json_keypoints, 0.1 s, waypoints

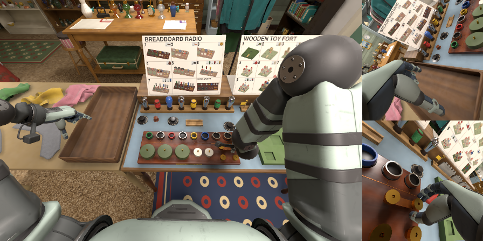R 410 -238 812, 0 0 -100, 88 -47 0, 33, tips 13 17 105, 20 62 106, 6 62 105, -9 34 55. L 402 387 975, 0 0 -100, -86 50 0, 61, tips 12 11 103, 13 -89 104, 5 -36 62, -9 -34 55. Base. Camera 126 2 1398, 59 1 -80, 2 -100 0
{"right": {"points": [410.7, -238.7, 932.2, 386.9, -225.8, 812.3, 433.8, -250.6, 812.1], "thumb": [12.5, 16.7, 104.5], "index": [19.9, 62.3, 105.6], "middle": [5.6, 62.5, 105.5], "ring": [-8.7, 33.9, 55.5]}, "left": {"points": [402.0, 387.0, 1095.1, 367.3, 406.9, 974.9, 437.3, 366.2, 975.3], "thumb": [12.3, 10.8, 103.1], "index": [12.6, -88.9, 103.8], "middle": [4.9, -36.4, 62.2], "ring": [-8.7, -33.7, 54.9]}, "base": [0.0, 0.0, 0.000]}

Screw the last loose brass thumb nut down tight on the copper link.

{"right": {"points": [411.2, -237.9, 932.8, 384.5, -235.3, 812.9, 437.2, -240.0, 812.8], "thumb": [12.4, 16.9, 104.5], "index": [19.9, 62.8, 105.6], "middle": [5.6, 62.7, 105.5], "ring": [-8.8, 33.8, 55.6]}, "left": {"points": [402.3, 387.9, 1095.1, 367.8, 407.8, 974.8, 437.7, 366.2, 975.4], "thumb": [12.4, 10.8, 103.2], "index": [12.6, -89.8, 103.7], "middle": [4.9, -36.4, 62.3], "ring": [-8.7, -33.7, 54.6]}, "base": [0.1, -0.1, 0.000]}
